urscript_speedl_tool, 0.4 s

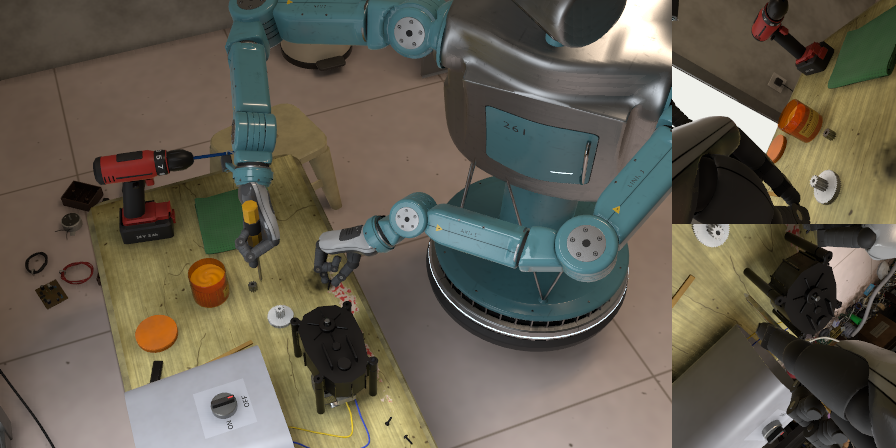R -202 1061 855, -59 33 -73, 75 56 -35, 0, tips 77 84 83, 23 38 64, 4 34 62. L -43 1201 936, -24 95 -19, 96 20 -21, 0, tips 16 -36 124, 16 -54 126, 6 -45 64. Camera 1314, -2 75 66, 100 3 0

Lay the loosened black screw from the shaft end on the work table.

speedl(in_tool([0.000, 0.000, 0.000, 0.00, 0.00, 0.00]), a=5) # right
rq_move(255) # right
set_thumb([0.000, 0.000, 0.000]) # right
set_index([0.000, 0.000, 0.000]) # right
set_middle([0.000, 0.000, 0.000]) # right
speedl(in_tool([0.050, 0.031, 0.100, -0.05, -0.34, 0.53]), a=5) # left
rq_move(254) # left
set_thumb([0.000, 0.000, 0.000]) # left
set_index([0.000, 0.000, 0.000]) # left
set_middle([0.000, 0.000, 0.000]) # left
